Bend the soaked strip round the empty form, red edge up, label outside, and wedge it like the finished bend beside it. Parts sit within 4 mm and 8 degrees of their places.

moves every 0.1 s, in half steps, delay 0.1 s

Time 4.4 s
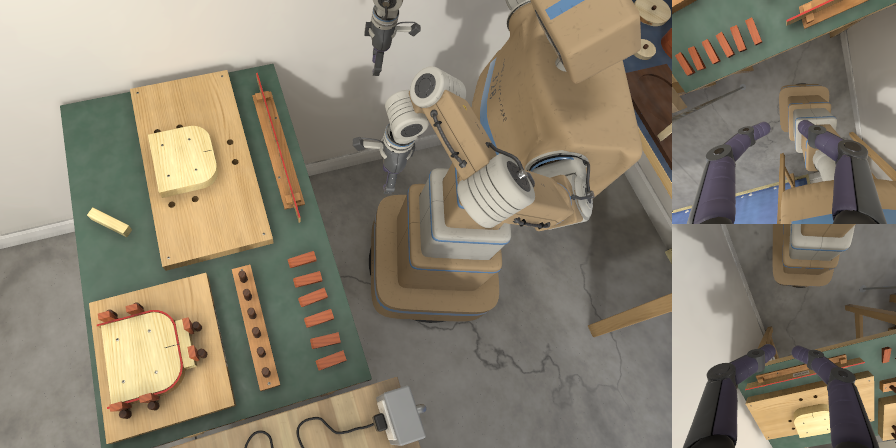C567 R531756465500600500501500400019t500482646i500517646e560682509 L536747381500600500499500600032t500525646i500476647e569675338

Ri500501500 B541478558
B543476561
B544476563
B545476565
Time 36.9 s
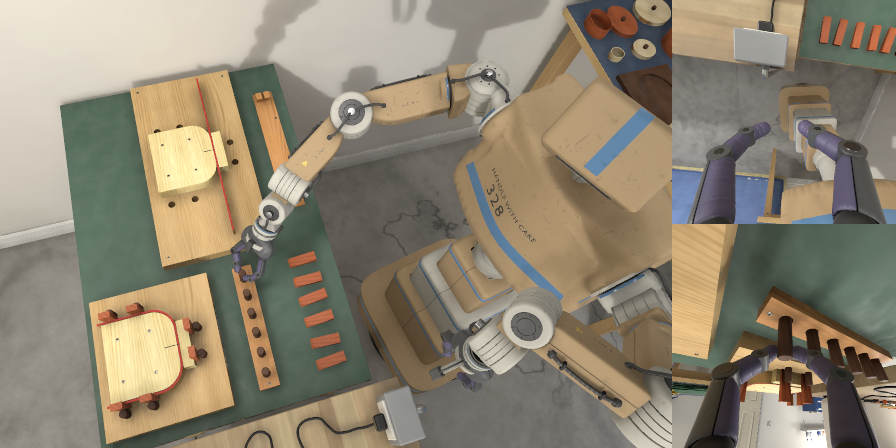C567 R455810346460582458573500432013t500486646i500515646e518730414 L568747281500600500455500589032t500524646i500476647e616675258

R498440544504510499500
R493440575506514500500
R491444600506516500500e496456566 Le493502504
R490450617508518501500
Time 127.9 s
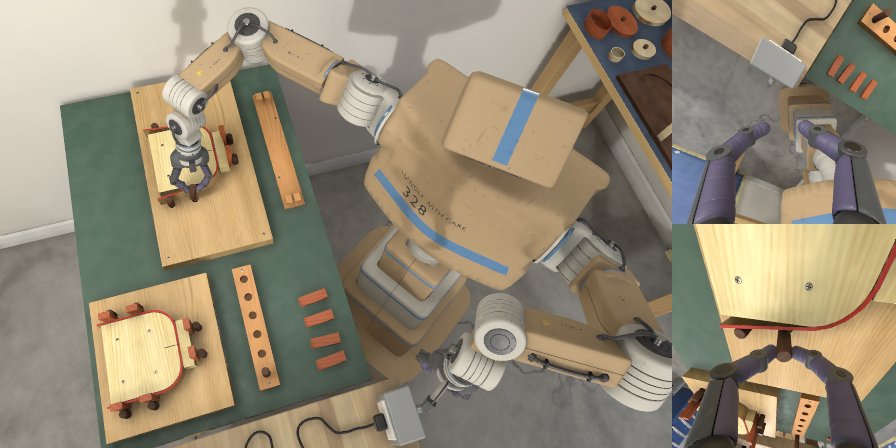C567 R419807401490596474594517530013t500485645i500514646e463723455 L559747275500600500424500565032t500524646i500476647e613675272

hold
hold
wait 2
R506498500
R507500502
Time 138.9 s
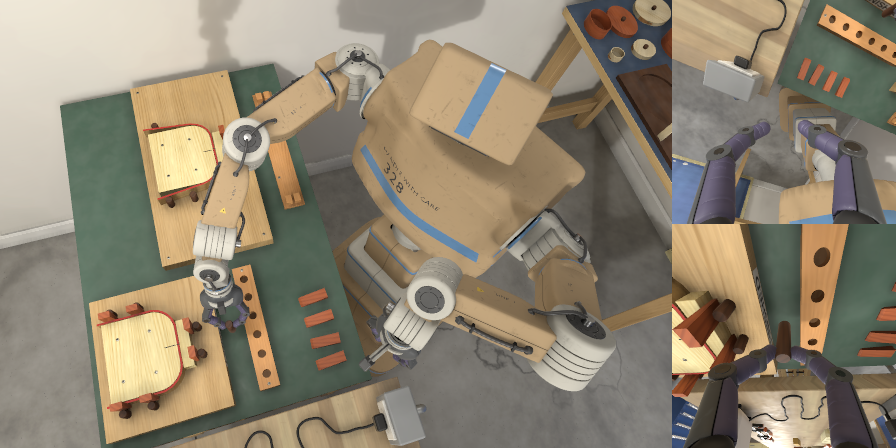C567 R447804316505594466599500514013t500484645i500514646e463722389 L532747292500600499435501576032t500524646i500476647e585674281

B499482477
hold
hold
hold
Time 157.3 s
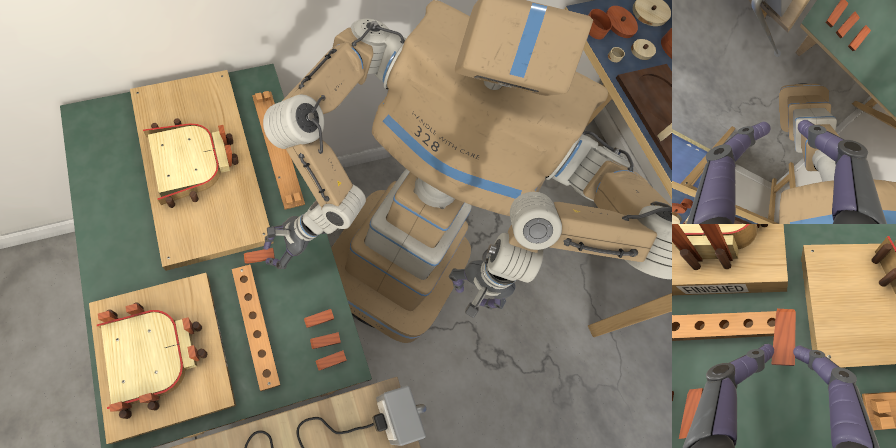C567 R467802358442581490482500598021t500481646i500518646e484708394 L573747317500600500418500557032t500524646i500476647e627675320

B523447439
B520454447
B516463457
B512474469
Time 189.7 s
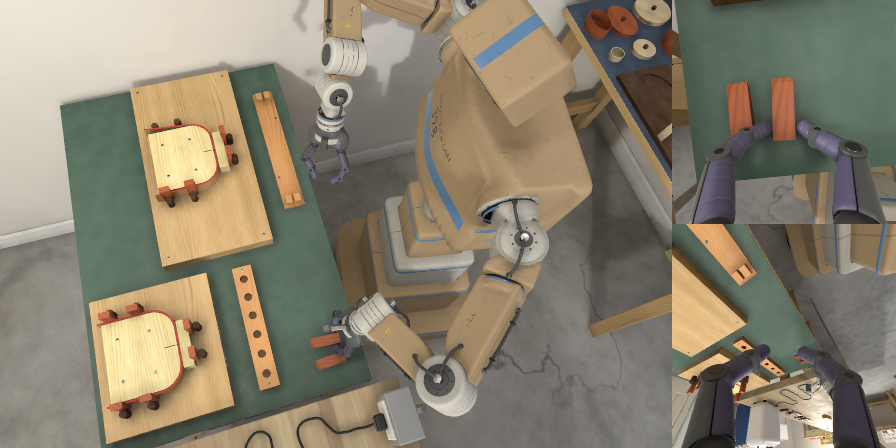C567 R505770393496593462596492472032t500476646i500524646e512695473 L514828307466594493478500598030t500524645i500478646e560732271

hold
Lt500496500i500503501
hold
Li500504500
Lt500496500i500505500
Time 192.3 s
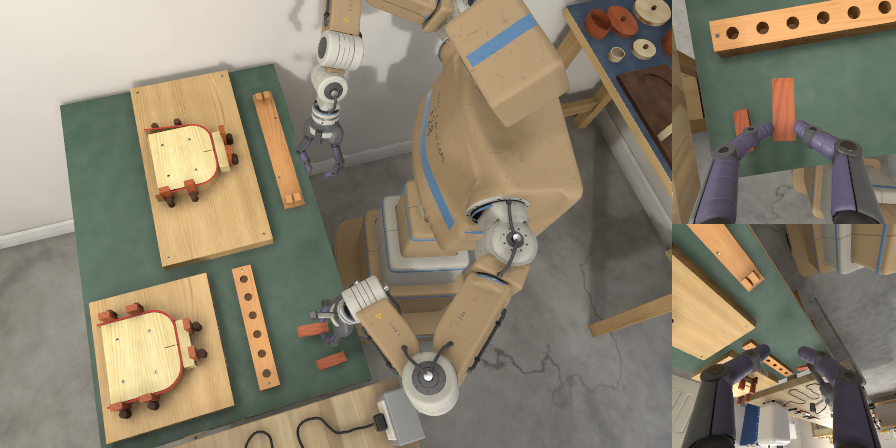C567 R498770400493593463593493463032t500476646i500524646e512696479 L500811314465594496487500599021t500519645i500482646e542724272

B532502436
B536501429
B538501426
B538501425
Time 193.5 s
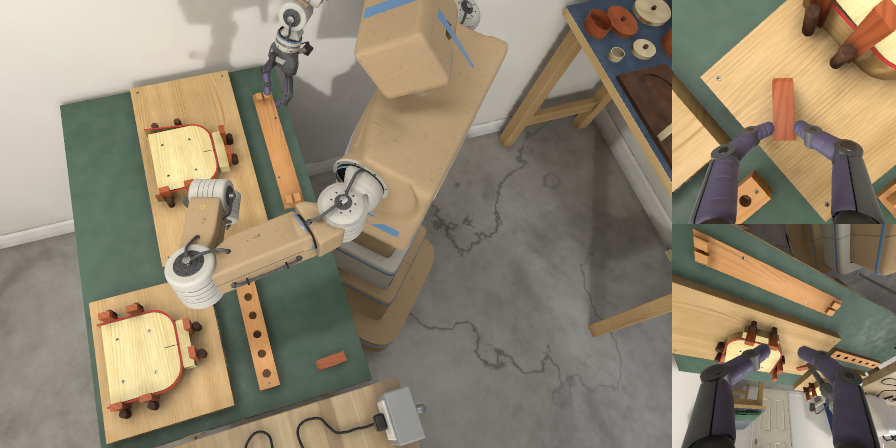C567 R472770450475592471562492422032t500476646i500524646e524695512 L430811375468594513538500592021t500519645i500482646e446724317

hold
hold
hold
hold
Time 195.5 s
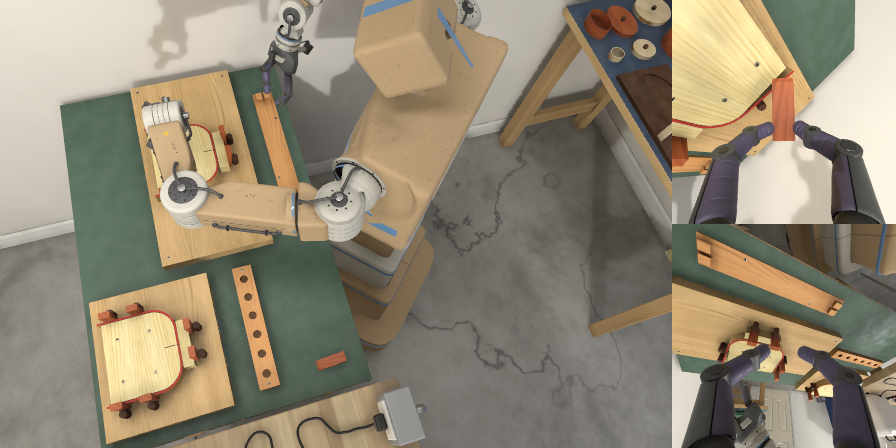C567 R471770450475593471562492422032t500476646i500524646e523695511 L398789447467576555415451517019t500518645i500482646e439727355

L476522555532464475500
L488524535526472481500
L496524517518482487500
L498520504510492494500
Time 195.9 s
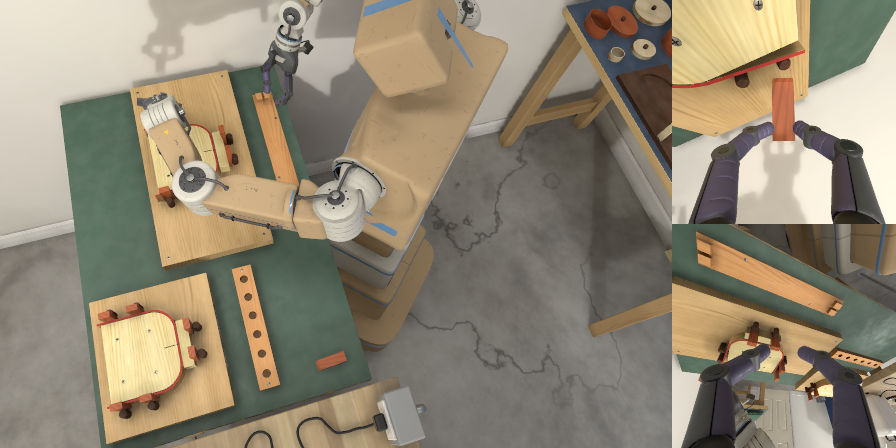C567 R472770450475592471562492422032t500476646i500524646e523695512 L393795459466570563406469485019t500518645i500482646e442737366

L502510499504496499500t500483493i500526488
Lt500489496i500518493
Lt500491497i500515495
hold
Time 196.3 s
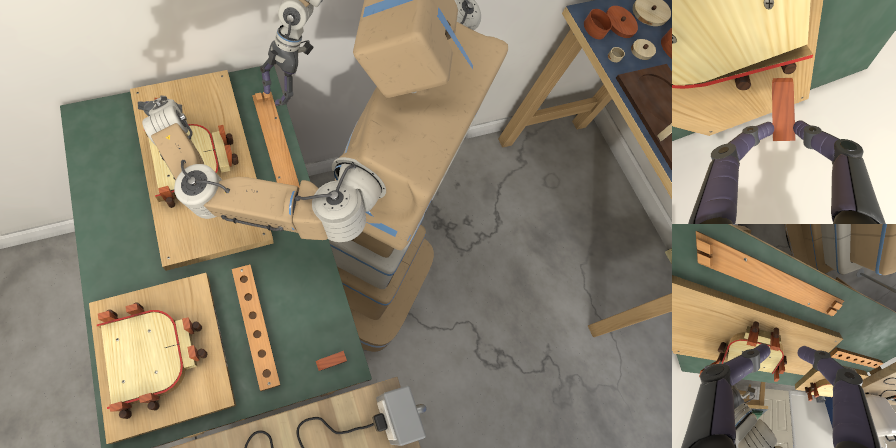C567 R471770450475592471562492422032t500476646i500524646e524695512 L393797459466569564406470482021t500519645i500482646e443739365

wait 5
L506498498
L505502496
L503506495
L503506497
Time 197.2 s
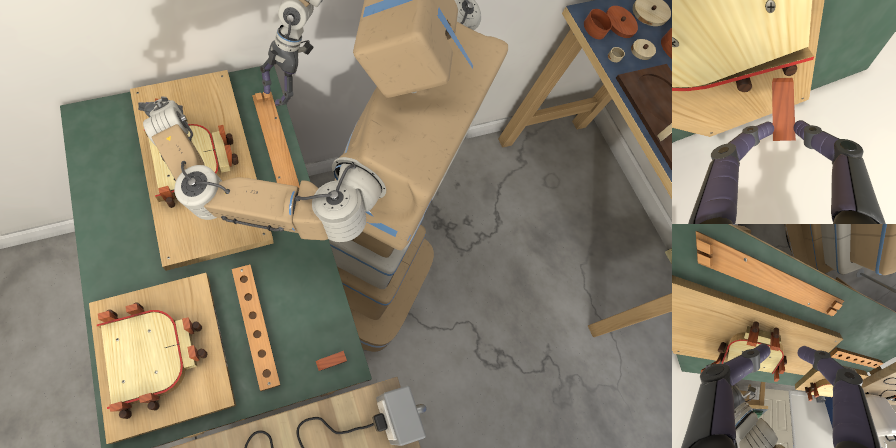C567 R471770450475592471562492422032t500476646i500524646e523695512 L393797459466569564406469483021t500519645i500482646e443739365

L503506497
L503508497
L502504493
L505500490
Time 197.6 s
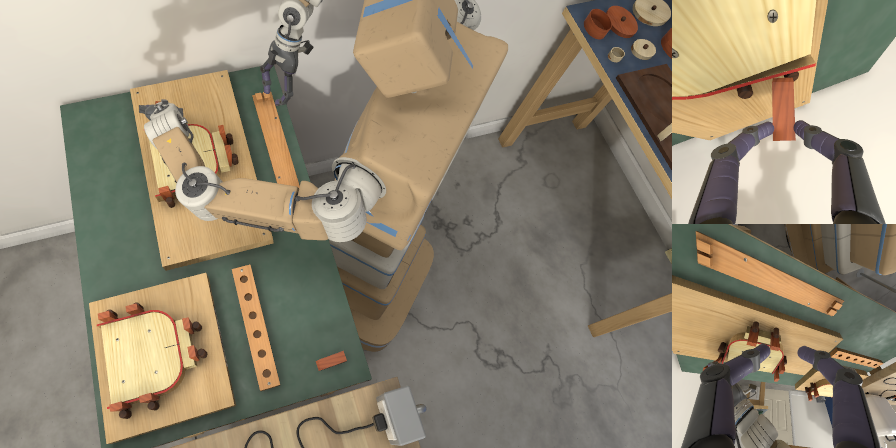C567 R471770450475592471562492422032t500476646i500524646e523695512 L393800458466569564406469483021t500519645i500482646e443740365

L504498489
L499502490
L499504493
L498508494
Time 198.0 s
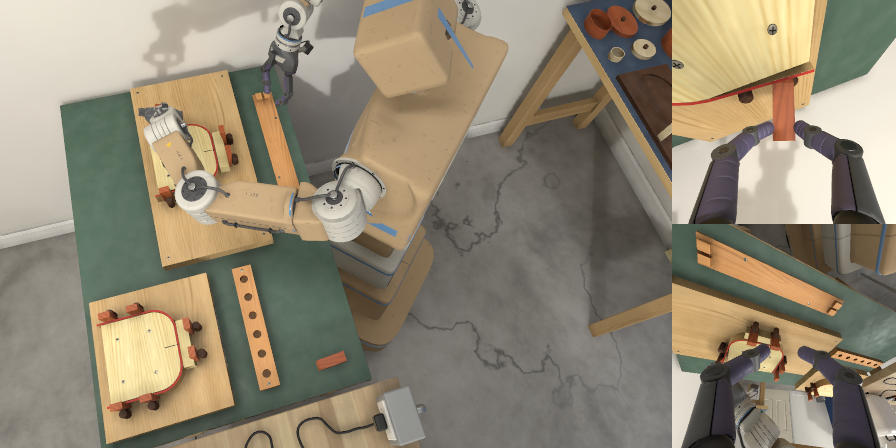C567 R472770450475592471562492422032t500476646i500524646e524695512 L392800456466569564406469483021t500519645i500482646e443741363

L498510494t500487495i500519492
L498510494t500484494i500524490
L498508491505500496500t500482492i500527487
L497504490510498494500t500480491i500531485
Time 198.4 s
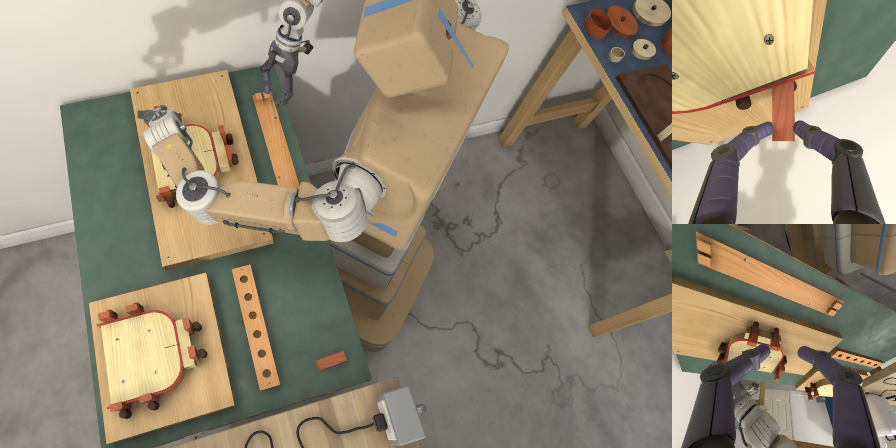C567 R472770450475592471562492422032t500476646i500524646e523695512 L391802456466568564406470482020t500518645i500482646e443742363

L494500487515496493500t500478489i500535481
L497500487516496491500
L497500487516496491500
L497502487516496491500
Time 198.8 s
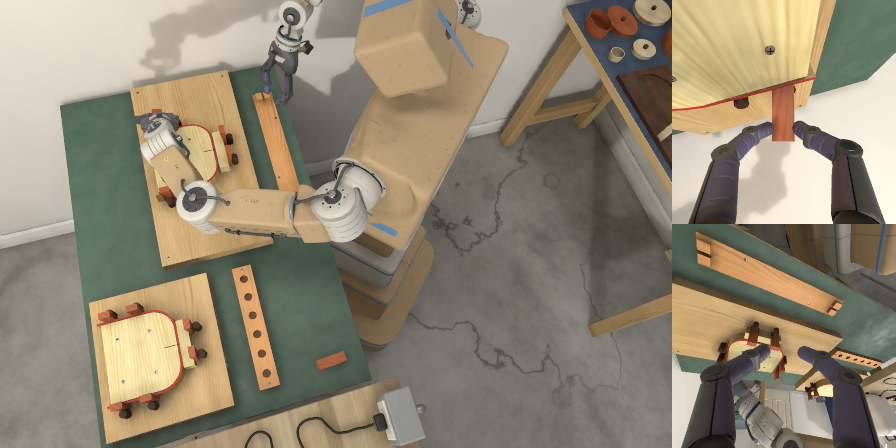C567 R472770450475592471562492422032t500476646i500524646e523695512 L390802454468563571405478477019t500517644i500482646e443744359

L495502485518498490500
L495502488518498490500
L495502488515496490500
L497502490515498490500
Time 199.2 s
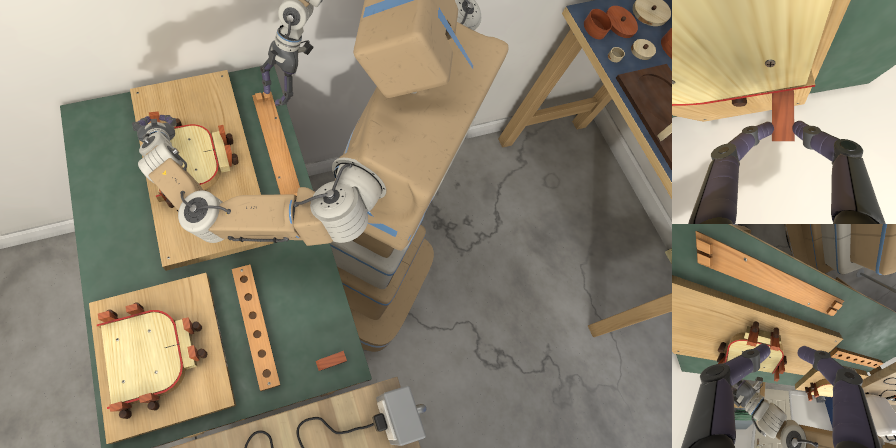C567 R471770450475592471562492422032t500476646i500524646e523695512 L388803451471556577405488473019t500517644i500482646e444748355

L498504491515500493500t500482492i500531485
L499504490513500494500t500485494i500526488
L499504490515500493500t500492497i500517493
L499504493512500492500i500516494
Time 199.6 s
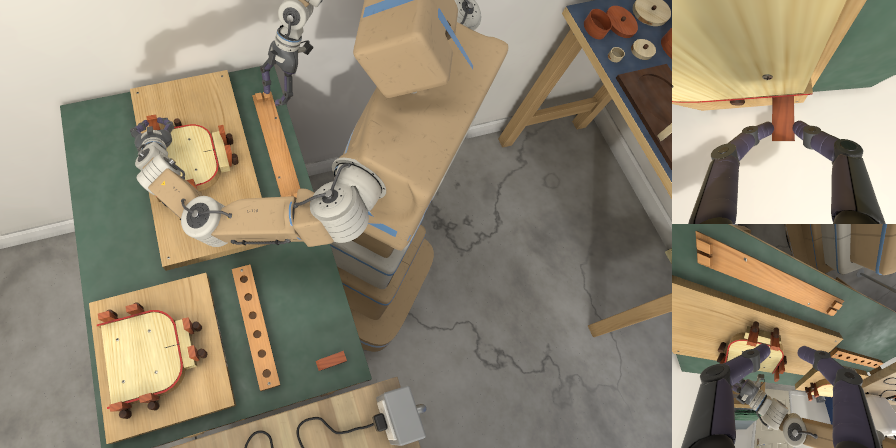C567 R471770450475592471562492422032t500476646i500524646e523695512 L387805449474548584404498472020t500518645i500482646e445752354

L502506496
L503508497i500515494
L504508499
L504506499
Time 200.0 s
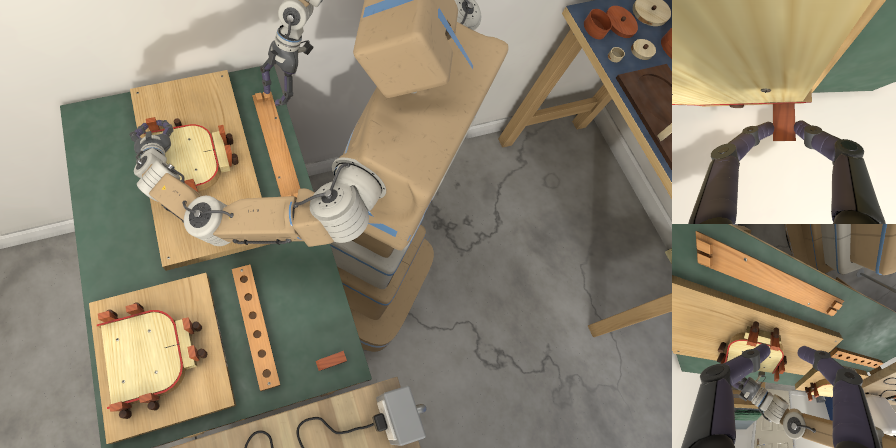C567 R471770450475592471562492422032t500476646i500524646e523695512 L386807449475547585404501472021t500519645i500482646e446753355

hold
Lt500488496i500516494
Lt500486495i500520492
Lt500483493i500524489
L504496499500500500500t500482493i500525489
Li500526488
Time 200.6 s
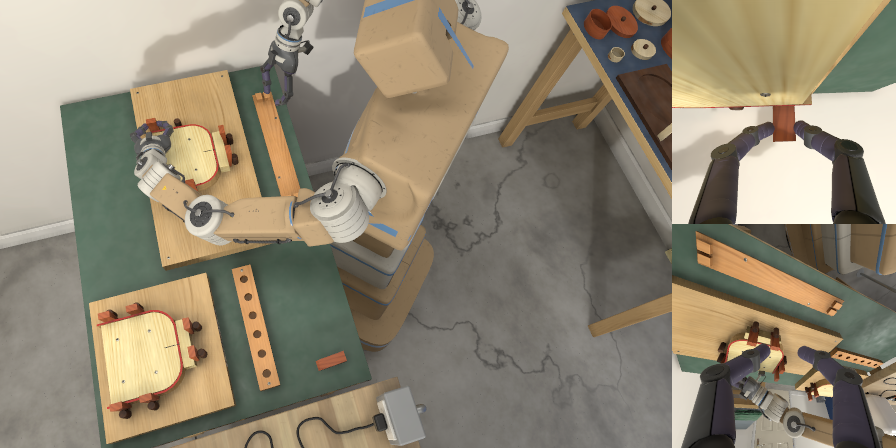C567 R471770450475592471562492422032t500476646i500524646e523695512 L386807449475546585404501472020t500519645i500482646e446753355

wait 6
Lt500487495i500519493
Lt500496499i500506499
Lt500501500i500499500
Lt500503500i500497500
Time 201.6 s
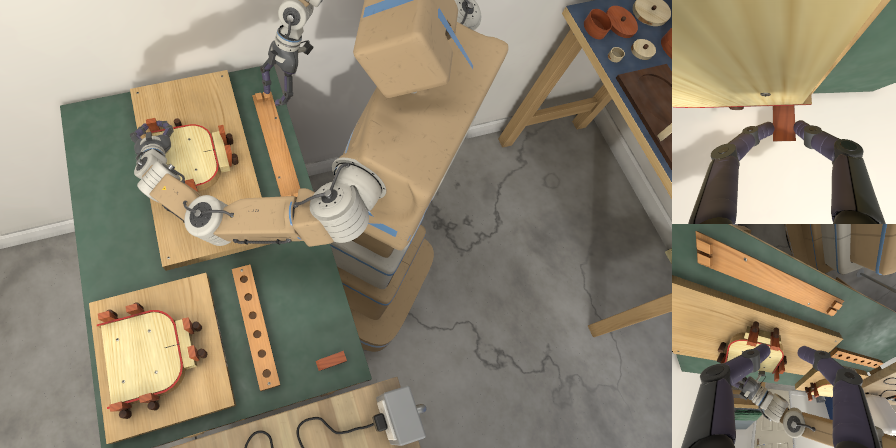C567 R471770450475592471562492422032t500476646i500524646e523695512 L386807449475546585404501472022t500520646i500481646e446753355

Lt500503500
hold
hold
Li500499500
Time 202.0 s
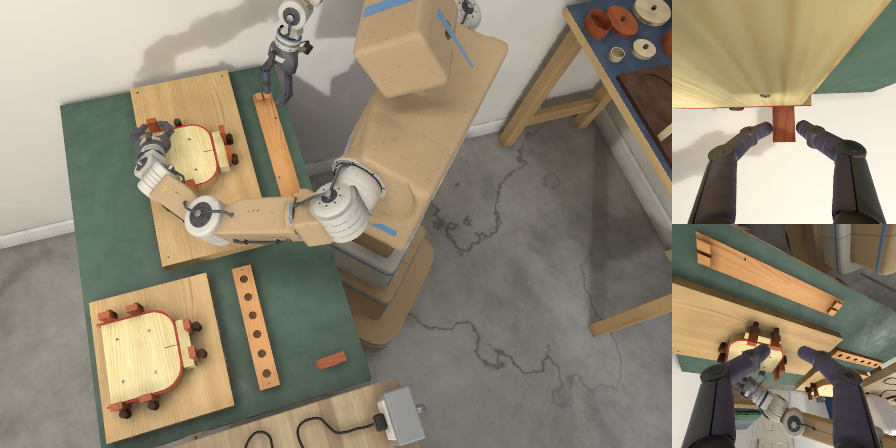C567 R471770450475592471562492422032t500476646i500524646e523695512 L386807449475546585404501472027t500523646i500479646e446753355

L504488499i500498500
L504468502t500501500
L504446502i500498500
L506436500t500501500
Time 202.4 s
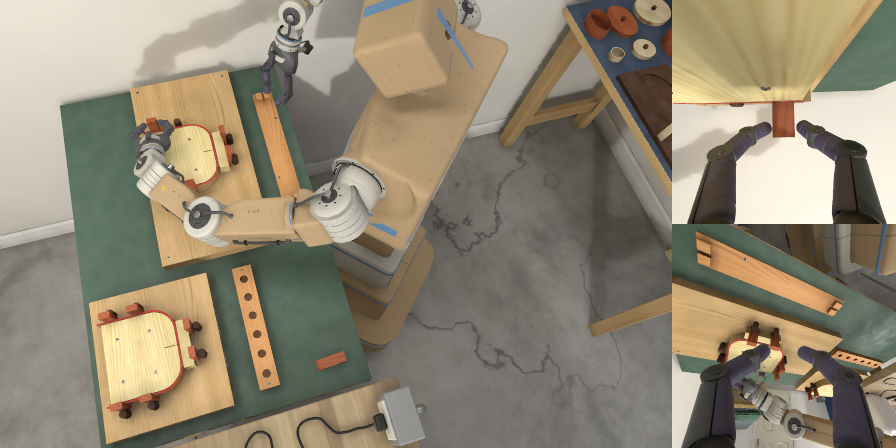C567 R471770450475592471562492422032t500476646i500524646e523695512 L386804449475546585404501472029t500523646i500477646e445752354

L506440500
L504454502
L503468500
L506482500
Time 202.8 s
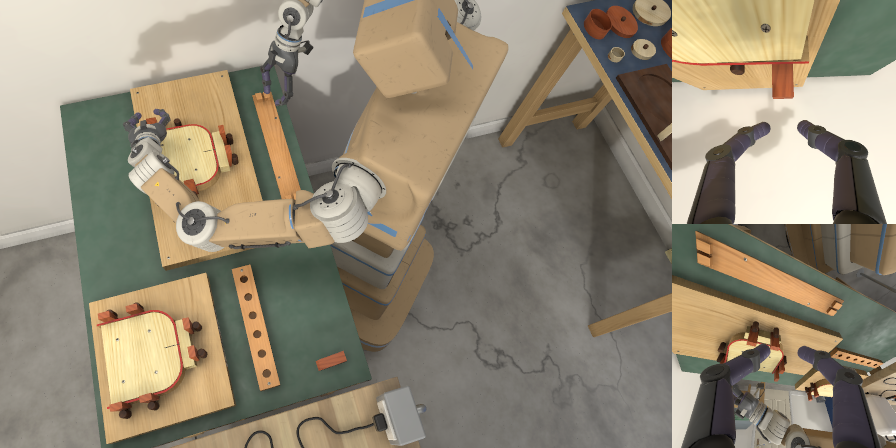C567 R471770450475592471562492422032t500476646i500524646e523695512 L386793449475546585404500471031t500524646i500476646e443748349

hold
hold
hold
L503496500 B497499504
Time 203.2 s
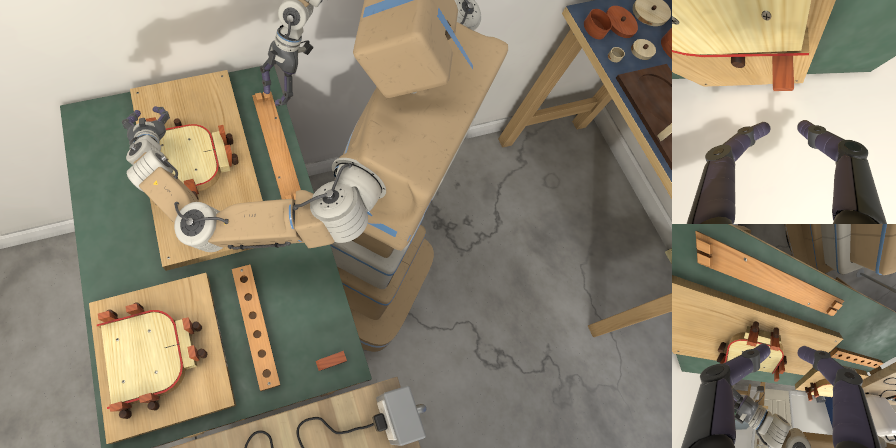C567 R471770450475593471562492422032t500476646i500524646e523695512 L387791449475546585404501472031t500524646i500476646e443747349

B489495514
B479490528
B469485543
B460481554
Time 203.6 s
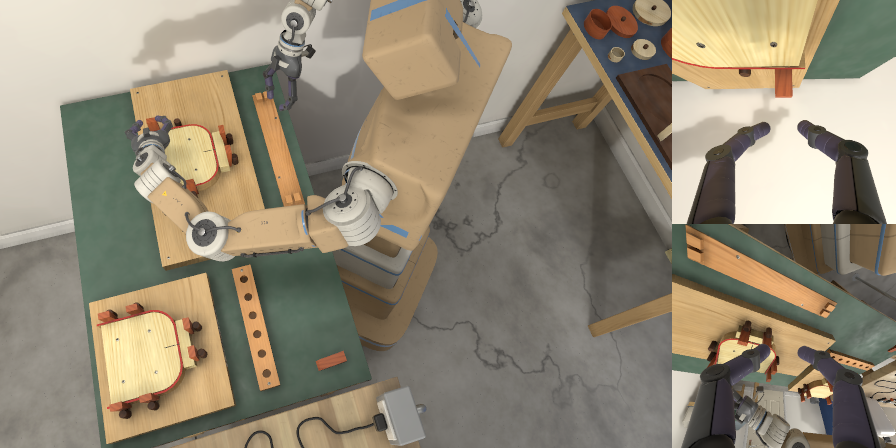C567 R477770444478593469568492427032t500476646i500524646e525695509 L393791435469547583407501464031t500524646i500476646e457747339

B454477562
B450474569
B448473573
B447473573
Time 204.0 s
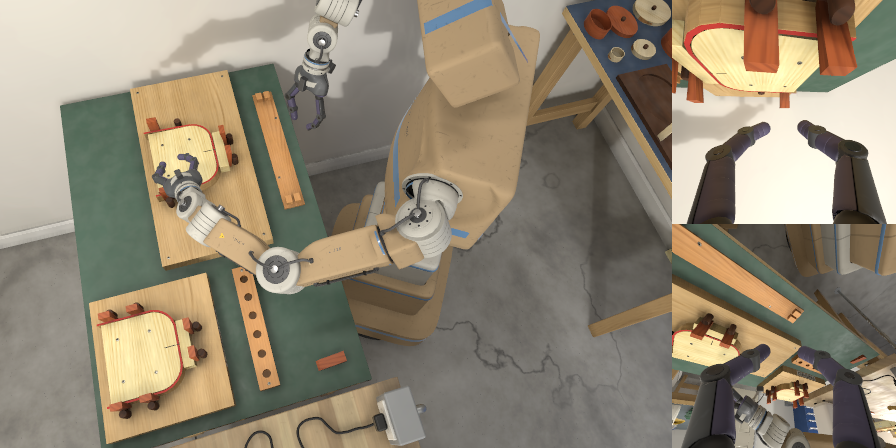C567 R495770429484593466581492442032t500476646i500524646e528695502 L414791403453546575416501446031t500524646i500476646e496747323

B449474570
B453477564
B460480555
B468484544
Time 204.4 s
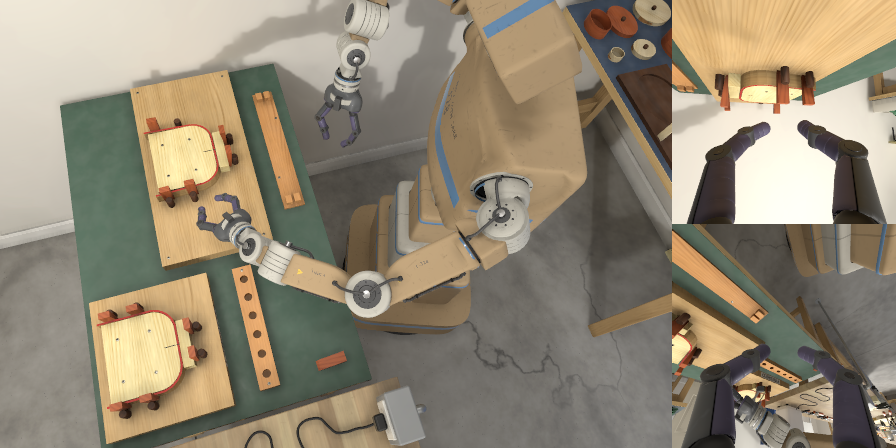C567 R515770418491592463591493458032t500476646i500524646e533695496 L441791377439546564428500431031t500524646i500476646e536747315

B477489532
R501498502 B488494517
hold
hold
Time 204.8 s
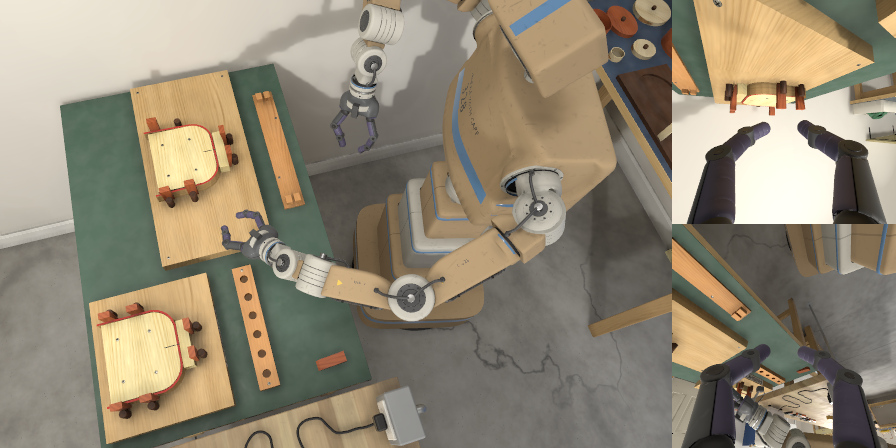C567 R522770415493592463593493464032t500476646i500524646e535696494 L450791370435546560432501426031t500524646i500476646e548747314

hold
hold
hold
hold
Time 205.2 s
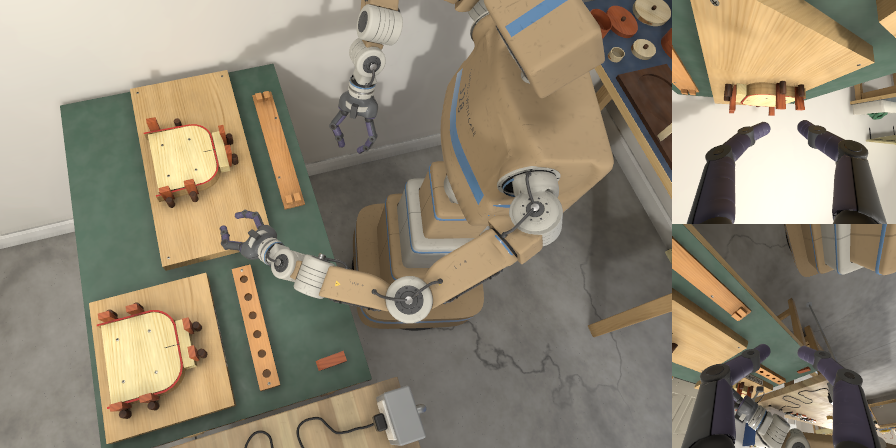C567 R521770415493593463593492464032t500476646i500524646e535695494 L449791371435546560432501427031t500524646i500476646e549747313

hold
hold
L527504479498492491500
L553512451497484481500
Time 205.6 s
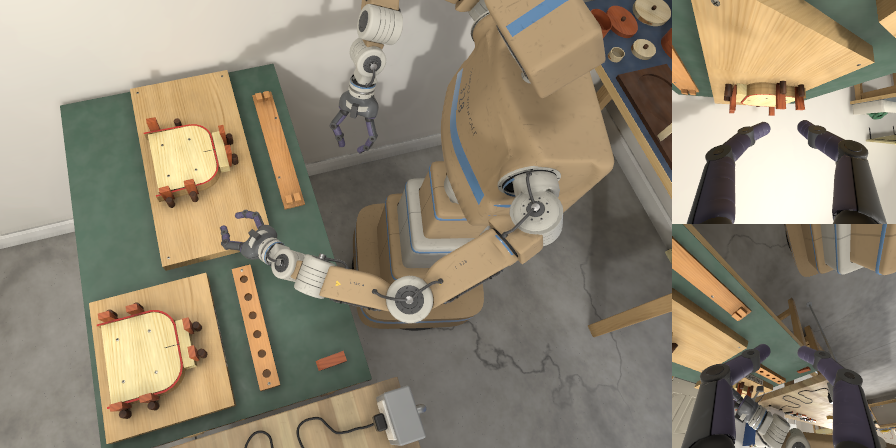C567 R521770415493592463593492464032t500476646i500524646e535695494 L449791370435547560432501426031t500524646i500476646e549747314

L575516428496478471500
L587518417495474467500
L593520412494470468500
L595520408495468470500
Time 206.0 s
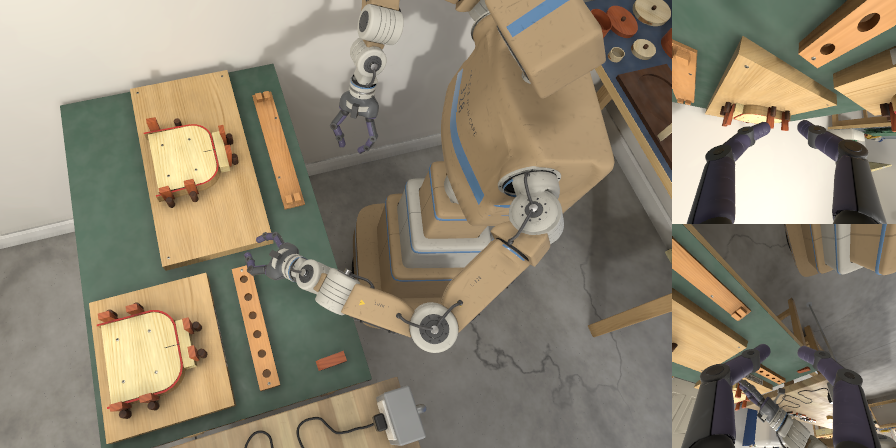C567 R521770415493592463593492464032t500476646i500524646e535695495 L466796353437562546448511415031t500524646i500476646e559746300

L595520408494466471500
L595522408492466472500
L595520405492464475500
L598522405492462478500
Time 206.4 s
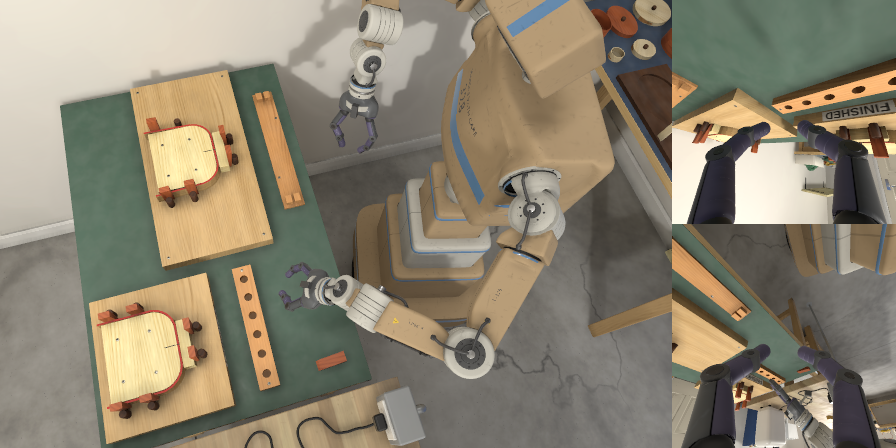C567 R521770415493592463593492464032t500476646i500524646e535695495 L489802329442577524478514403031t500524646i500476646e577740285

L595524408490462479500
L593526409491460481500
L590532412491458484500
L582536421488462486500
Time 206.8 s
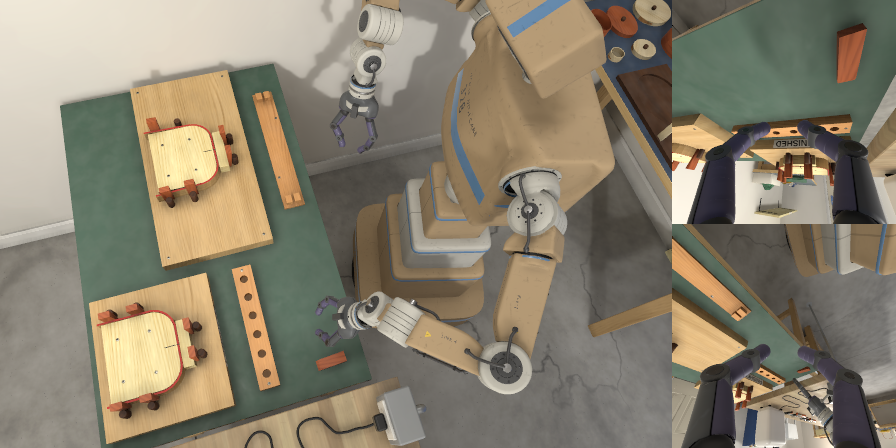C567 R521770415493592463593492464032t500476646i500524646e535695495 L506808311448585505506510401031t500524646i500476646e587736279

L564536440489466491500
L546534458492472494500
L529530475493480495500
L516524488495486497500
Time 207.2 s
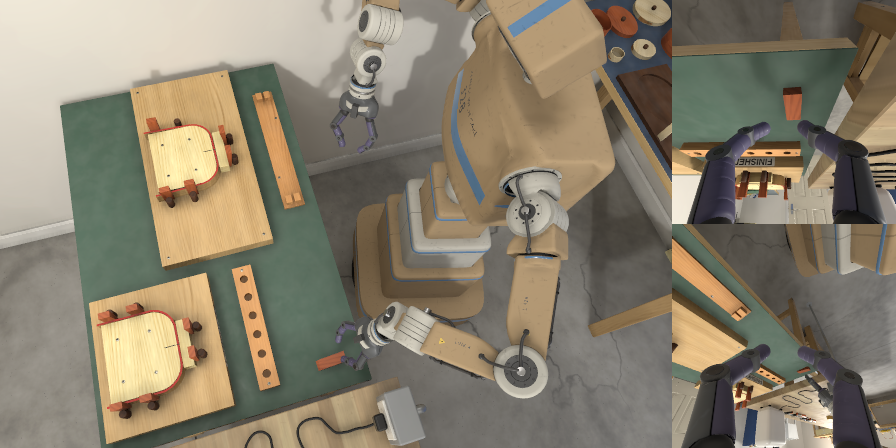C567 R521770415493592463593492464032t500476646i500524646e535695495 L519816298454588488529502404031t500524646i500476646e594734277

L506512498
hold
hold
hold
hold
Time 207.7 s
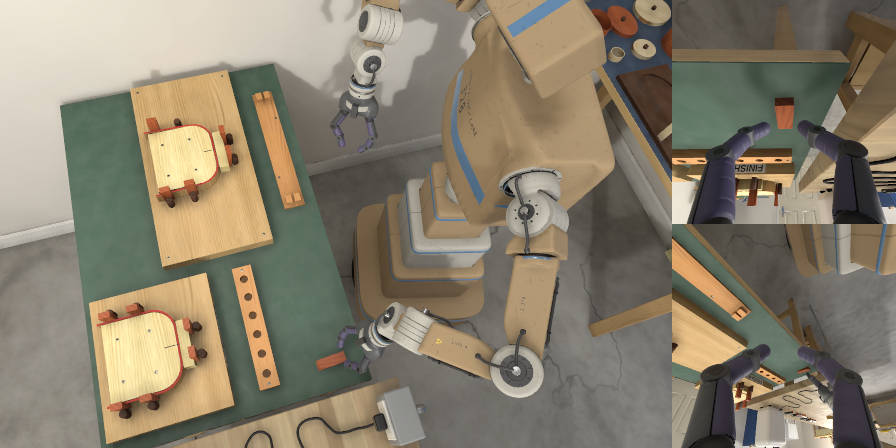C567 R521770415493593463593492464032t500476646i500524646e535695495 L520819297455588485533500406031t500524646i500476646e594735278

hold
L500496503
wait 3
L497520500
L493540495
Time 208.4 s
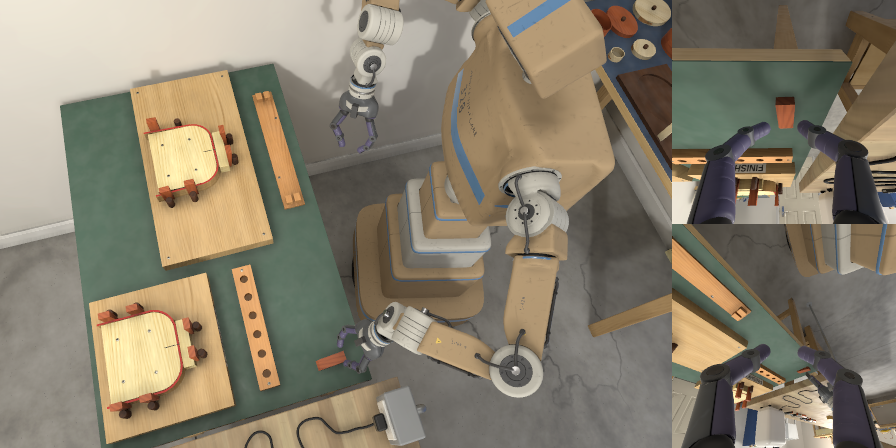C567 R521770415493593463593492464032t500476646i500524646e535695495 L519819297455588485533500406031t500524646i500476646e593736278

L496540495499500498500
L497526500e488512505
L500512500498500501500e493506504
L501502502e496500501
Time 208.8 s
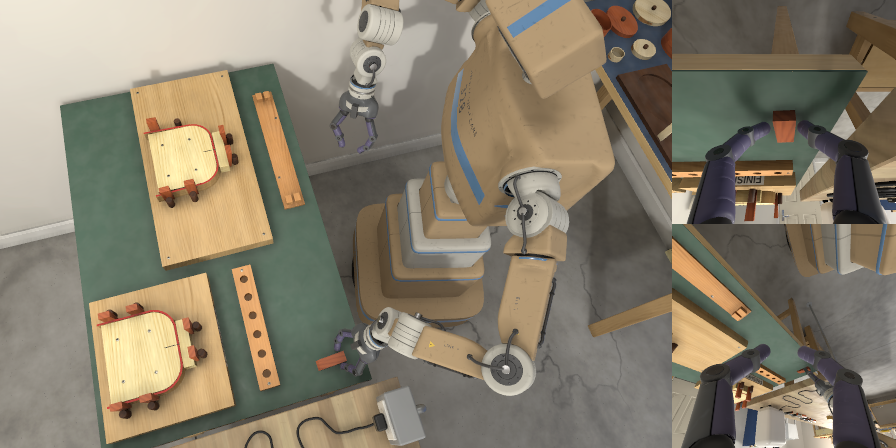C567 R521770415493593463593492464032t500476646i500524646e535696495 L518827296456588484533500406031t500524646i500476646e591739279

hold
hold
Lt500496500i500504500
hold
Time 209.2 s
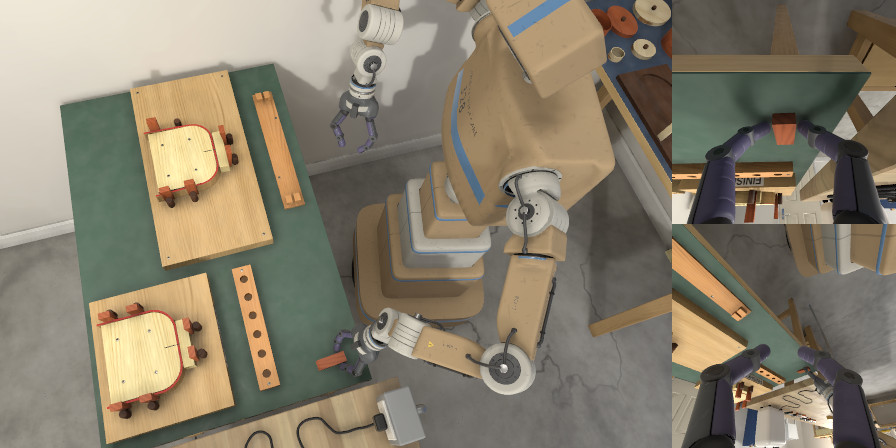C567 R521770415493592463593492464032t500476646i500524646e535695495 L518828296455588484533500406031t500524646i500476646e591739279

Lt500496500
Lt500496500i500504500
Lt500501500i500501500
Lt500492497i500514495
Lt500482492i500527488
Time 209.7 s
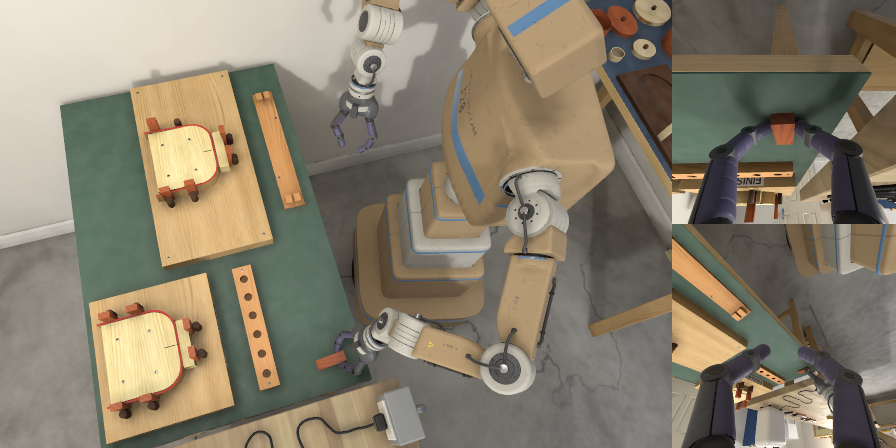C567 R521770415493593463593492464032t500476646i500524646e535695495 L518828296455588484533500406024t500520646i500480646e591739279

Lt500475488i500534481
L503492503t500478490i500530485
L503468503t500484494i500522491
L501444502t500490497i500515495
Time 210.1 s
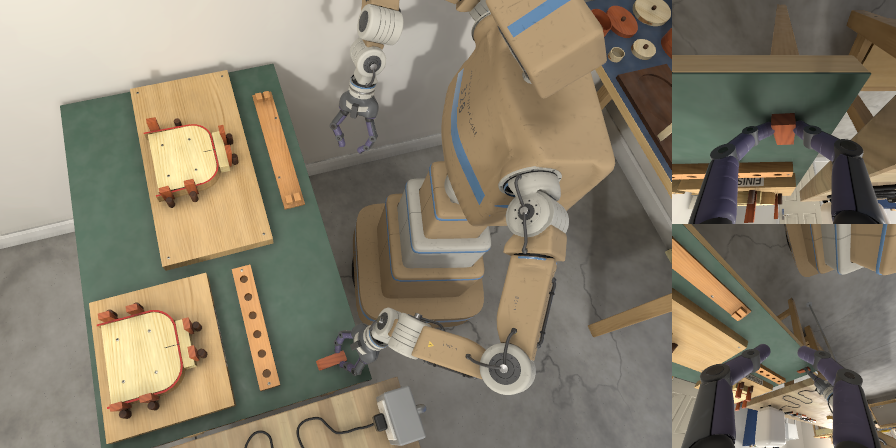C567 R521770415493593463593492464032t500476646i500524646e535695495 L518828296455588484533500406020t500518645i500482645e591739279

L501436502
L501440502t500487495i500519493
L501452502t500484493i500523490
L501468502t500481492i500526488
